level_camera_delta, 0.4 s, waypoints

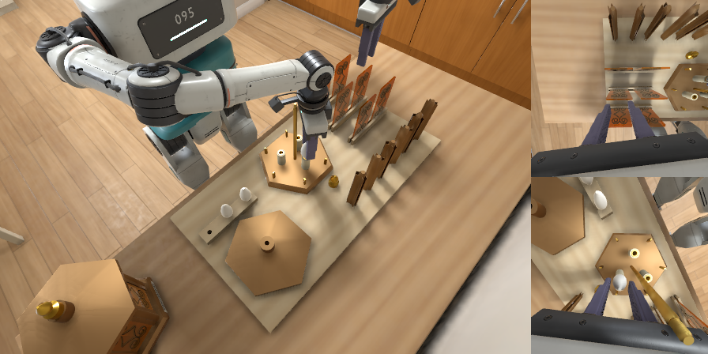R 64 657 484, 0 100 0, -12 0 99, 41. L 244 569 736, 0 100 0, -62 0 -79, 40. Base. Camera 781, -7 85 52, 100 8 0

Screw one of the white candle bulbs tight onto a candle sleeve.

R500500500500506500487 L500500500 B500500500
